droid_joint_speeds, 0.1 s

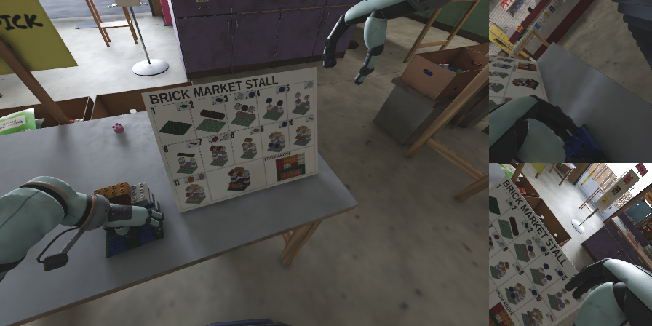R joints 89 68 -27 107 126 -120 73, 520 -197 1122, 0 0 -100, 91 42 0, 52, tips 13 7 104, 18 71 105, 3 71 105. L joints 21 55 -9 130 105 -92 1, 391 202 807, 1 -1 -100, -29 96 -1, 31, tips 13 -16 104, 18 -60 105, 3 -60 105. Torso joints 163. Base. Camera 200 -6 1271, 64 -6 -77, -7 -100 2

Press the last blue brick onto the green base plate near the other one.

[0.00, 0.00, 0.00, 0.00, 0.00, 0.00, 0.00, 0.36, 0.000, 0.000, 0.000, 0.000, 0.000, 0.000, 0.000, 0.000, 0.000, 0.09, 0.13, 0.03, 0.06, 0.14, 0.00, 0.12, 0.41, 0.000, 0.046, -0.002, 0.000, -0.054, -0.002, 0.000, -0.051, -0.002, 0.000, 0.000, 0.000, 0.00]
